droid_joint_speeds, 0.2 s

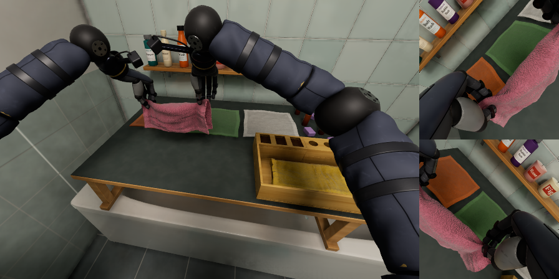R joints 102 12 -71 79 63 -98 62, 607 2 242, 0 0 -100, 100 -1 0, 0, tips 16 46 121, 19 62 126, 5 59 125, -12 54 122, -28 55 109. L joints 99 39 -75 79 83 -78 16, 647 185 210, -2 1 -100, -90 43 2, 0, tips 17 -46 120, 21 -63 125, 4 -60 124, -12 -56 122, -27 -58 109. Torso joints 542. Base. Head -3 39. Camera 136 -5 465, 78 -4 -63, -5 -100 0

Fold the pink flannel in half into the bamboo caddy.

[0.01, -0.01, 0.00, -0.01, 0.00, -0.03, 0.03, 1.00, 0.000, 0.000, 0.000, 0.000, 0.000, 0.000, 0.000, 0.000, 0.000, 0.000, 0.000, 0.000, 0.000, 0.000, 0.000, 0.01, -0.02, 0.00, -0.02, 0.00, -0.01, -0.01, 1.00, 0.000, 0.000, 0.000, 0.000, 0.000, 0.000, 0.000, 0.000, 0.000, 0.000, 0.000, 0.000, 0.000, 0.000, 0.000, 0.000, 0.000, 0.000, -0.54, 0.00, 0.00]
